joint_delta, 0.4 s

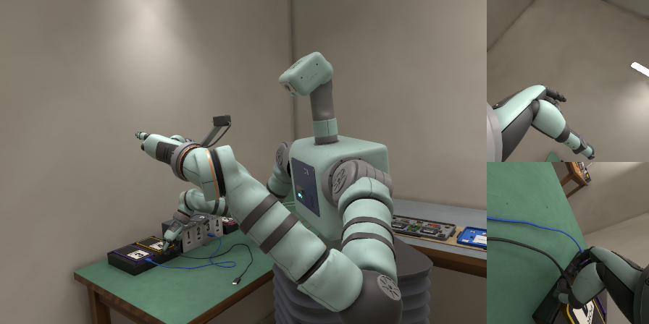R joints 14 37 3 105 74 -88 -14, 484 -343 33, 17 -21 -96, 70 71 -3, 7, tips 17 25 91, 15 51 92, 6 38 53. L joints 34 64 9 114 130 -44 66, 453 214 496, -7 -100 5, -98 6 -20, 61, tips 13 11 103, 13 -89 104, 5 -37 63. Torso joints 265. Base. Camera 431 951 566, -17 -97 -17, -98 18 -5

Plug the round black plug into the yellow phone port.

R466456496561382524552493t497507499i500495500m499499510 L501500499499500500500499t500500500i501500500m500501501 B500500500
